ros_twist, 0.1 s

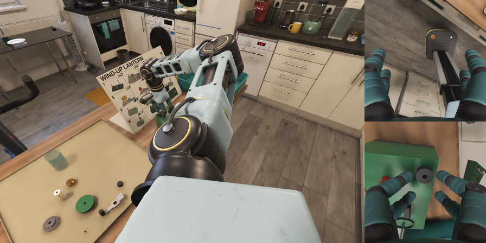R 224 -686 99, -10 -11 -99, 74 -67 0, 32, tips 18 -24 131, 19 24 131, -19 24 131, -19 -24 131. L 329 226 344, 0 0 -100, 0 -100 0, 112, tips 19 66 131, 19 -66 131, -19 -66 131, -19 66 131. Base. Head -83 44. Camera 62 -83 623, 9 -71 -69, -99 -12 0

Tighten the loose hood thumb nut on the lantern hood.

right_twist: {linear: {x: 0.013, y: -0.011, z: -0.001}, angular: {x: 0.01, y: 0.01, z: 0.99}}
right_gripper: {position: 0.032}
right_thumb: {thumb_x: 0.000, thumb_y: 0.000, thumb_z: 0.000}
right_index: {index_x: 0.000, index_y: 0.000, index_z: 0.000}
right_middle: {middle_x: 0.000, middle_y: 0.000, middle_z: 0.000}
right_ring: {ring_x: 0.000, ring_y: 0.000, ring_z: 0.000}
left_twist: {linear: {x: 0.000, y: 0.000, z: 0.000}, angular: {x: 0.00, y: 0.00, z: 0.00}}
left_gripper: {position: 0.112}
left_thumb: {thumb_x: 0.000, thumb_y: 0.000, thumb_z: 0.000}
left_index: {index_x: 0.000, index_y: 0.000, index_z: 0.000}
left_middle: {middle_x: 0.000, middle_y: 0.000, middle_z: 0.000}
left_ring: {ring_x: 0.000, ring_y: 0.000, ring_z: 0.000}
cmd_vel: {linear: {x: 0.000, y: 0.000}, angular: {z: 0.00}}
head: {pan: 0.00, tilt: 0.00}
